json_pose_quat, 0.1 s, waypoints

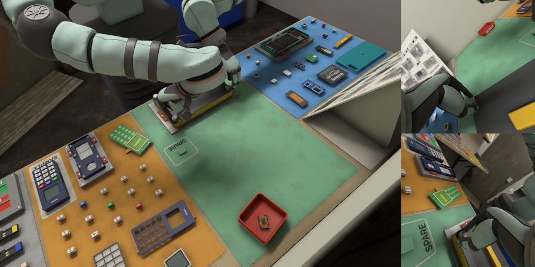R 475 -90 43, -1 1 -100, -92 -40 0, 7, tips 13 25 105, 13 52 105, 5 37 62. L 475 87 44, 0 0 -100, -97 -24 0, 6, tips 13 -26 104, 13 -53 106, 5 -37 63. Base. Camera 863 -231 500, -53 29 -80, 57 81 -9
{"right": {"position": [0.475, -0.090, 0.043], "rotation": [0.001, -0.838, 0.546, 0.006], "gripper": 0.007, "thumb": [0.013, 0.025, 0.105], "index": [0.013, 0.052, 0.105], "middle": [0.005, 0.037, 0.062]}, "left": {"position": [0.475, 0.087, 0.044], "rotation": [0.000, -0.788, 0.616, -0.001], "gripper": 0.006, "thumb": [0.013, -0.026, 0.104], "index": [0.013, -0.053, 0.106], "middle": [0.005, -0.037, 0.063]}, "base": [0.000, 0.000, 0.000]}

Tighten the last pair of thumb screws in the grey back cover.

{"right": {"position": [0.474, -0.090, 0.043], "rotation": [0.000, -0.799, 0.601, 0.001], "gripper": 0.000, "thumb": [0.014, 0.037, 0.101], "index": [0.015, 0.042, 0.101], "middle": [0.005, 0.037, 0.060]}, "left": {"position": [0.475, 0.088, 0.043], "rotation": [-0.001, -0.744, 0.668, 0.000], "gripper": 0.002, "thumb": [0.013, -0.028, 0.104], "index": [0.013, -0.050, 0.105], "middle": [0.005, -0.037, 0.062]}, "base": [0.001, 0.000, 0.000]}
